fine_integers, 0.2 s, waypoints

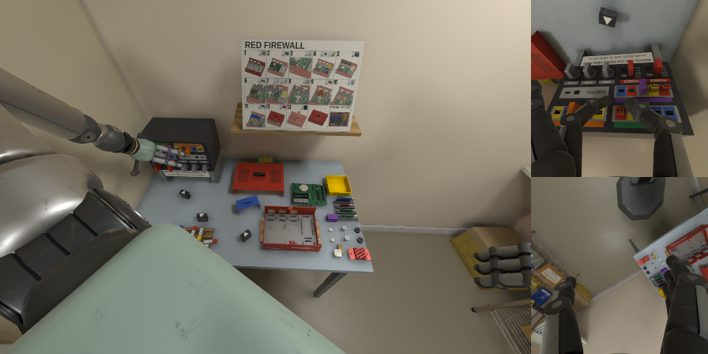R 378 -274 1330, 0 0 -100, 0 100 0, 126, tips 0 -75 145, 23 74 147, 0 74 147, -23 74 147. L 348 715 1109, 51 21 -83, -37 93 0, 18, tips 0 16 142, 23 -103 129, 0 -20 146, -23 -102 129. Base. Camera 109 40 1656, 54 36 -76, 56 -83 0
37814,-27375,133009,-1,-31413,-34,12610,0,-7532,14509,2303,7365,14673,0,7365,14673,-2303,7365,14673,34786,71453,110902,-4812,25151,1506,1840,0,1608,14223,2303,-10266,12873,0,-2002,14632,-2303,-10215,12937,0,0,0

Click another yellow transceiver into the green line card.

38038,-27209,132977,-4,-31398,-17,12610,0,-7528,14510,2303,7360,14675,0,7360,14675,-2303,7360,14675,37577,72784,111269,-4615,24918,1510,2635,0,2375,14506,2303,-10275,12863,0,-2014,14627,-2303,-10249,12903,-19,-5,-31
